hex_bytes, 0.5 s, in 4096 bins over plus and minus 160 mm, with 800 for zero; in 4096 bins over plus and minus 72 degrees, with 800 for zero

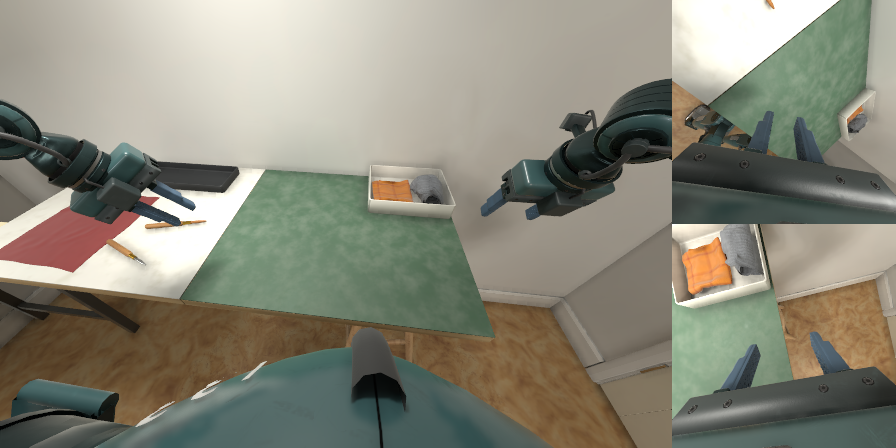R 325 274 317, 6 91 41, 99 -1 -12, 70. L -289 273 314, 40 86 32, 68 -51 53, 30. Base. Camera 1176, 0 70 72, 100 0 0

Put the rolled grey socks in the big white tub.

done
